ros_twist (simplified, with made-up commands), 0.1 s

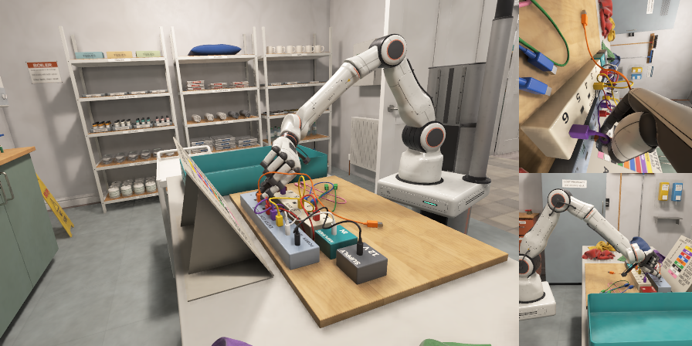R 752 -112 91, 77 -12 -63, 26 95 14, 0, tips 20 53 176, 24 82 179, 9 64 89, -14 61 80, -31 59 73. Base. Camera 1194 536 388, -53 -80 -29, -82 57 -6

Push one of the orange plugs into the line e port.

twist: {linear: {x: 0.000, y: -0.002, z: -0.038}, angular: {x: 0.04, y: -0.02, z: 0.00}}
gripper: {position: 0.000}
thumb: {thumb_x: 0.000, thumb_y: 0.000, thumb_z: 0.000}
index: {index_x: 0.000, index_y: 0.000, index_z: 0.000}
middle: {middle_x: 0.000, middle_y: 0.000, middle_z: 0.000}
ring: {ring_x: 0.000, ring_y: 0.000, ring_z: 0.000}
little: {little_x: 0.000, little_y: 0.000, little_z: 0.000}
cmd_vel: {linear: {x: 0.000, y: 0.000}, angular: {z: 0.00}}
